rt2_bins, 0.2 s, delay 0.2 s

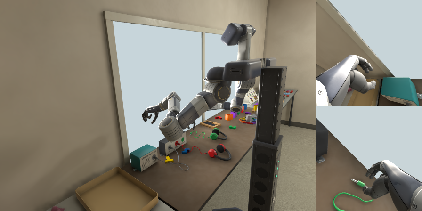R 590 -319 828, -1 1 -100, 98 20 0, 30, tips 15 24 124, 24 69 125, 6 69 125, -10 40 66, -21 39 60. L 522 287 1102, 30 17 -94, -82 -47 -34, 31, tips 15 -24 124, 24 -70 125, 6 -70 125, -10 -40 66, -21 -39 59. Base. Camera -293 1020 1489, 68 -69 -25, -72 -69 -7

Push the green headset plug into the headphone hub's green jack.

0 128 128 128 128 128 128 176 128 128 128 128 128 128 128 128 128 128 128 128 128 128 128 128 128 128 128 128 128 173 128 128 128 128 128 128 128 128 128 128 128 128 128 128 128 128 128 128
